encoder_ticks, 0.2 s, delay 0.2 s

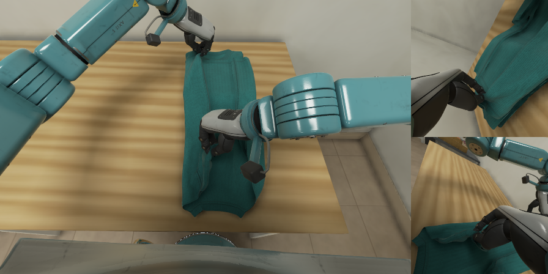R joints 87 34 -86 137 54 -70 60, 352 -8 896, -12 7 -99, 67 74 -3, 0, tips 17 47 121, 22 58 126, 3 50 123. L joints 82 15 -57 67 -112 68 131, 668 50 919, 38 12 -92, -14 99 7, 0, tips 16 -52 120, 22 -59 126, 2 -51 123. Torso joints 231. Base. Camera 167 3 1269, 51 2 -86, 5 -100 0
3039,2436,1073,3610,2660,1248,2734,0,17,47,121,22,58,126,3,50,123,2981,2219,1399,2809,774,2818,3542,0,16,-52,120,22,-59,126,2,-51,123,231,0,0,2048

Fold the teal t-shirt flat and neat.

2998,2516,1051,3617,2639,1303,2678,0,20,76,104,19,30,112,5,42,118,2972,2203,1390,2798,761,2801,3547,0,21,-77,104,19,-30,112,4,-42,118,231,0,0,2048
